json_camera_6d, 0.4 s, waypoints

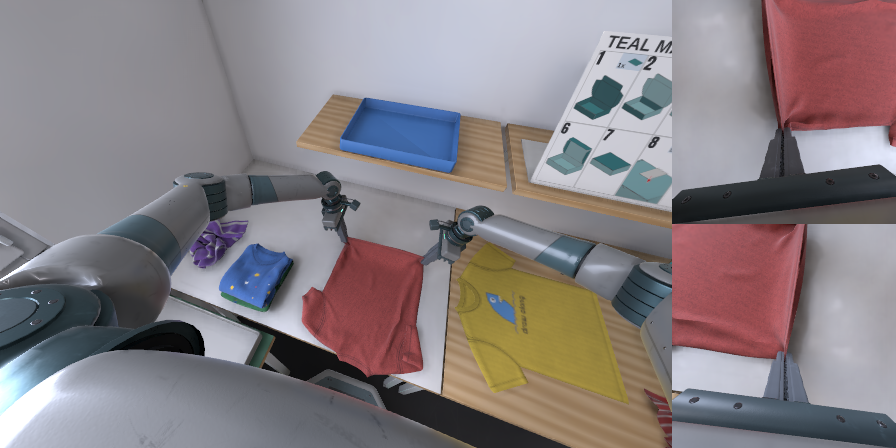R 318 129 870, -23 53 81, 32 -75 58, 3. L 32 53 930, 23 66 72, -31 75 -58, 3. Base. Head 18 52. Camera 1594, 0 -61 -79
{"right": {"position": [0.318, 0.129, 0.870], "rotation": [-0.919, -0.393, -0.001, 0.320, -0.749, 0.581], "gripper": 0.003}, "left": {"position": [0.032, 0.053, 0.930], "rotation": [0.921, 0.091, -0.380, -0.314, 0.749, -0.583], "gripper": 0.003}, "base": [0.000, 0.000, 0.000], "head": [0.315, 0.909]}

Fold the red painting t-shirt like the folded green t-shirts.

{"right": {"position": [0.320, 0.127, 0.876], "rotation": [-0.920, -0.392, -0.001, 0.320, -0.752, 0.577], "gripper": 0.000}, "left": {"position": [0.034, 0.050, 0.936], "rotation": [0.921, 0.092, -0.379, -0.313, 0.755, -0.577], "gripper": 0.000}, "base": [0.000, 0.000, 0.000], "head": [0.315, 0.909]}
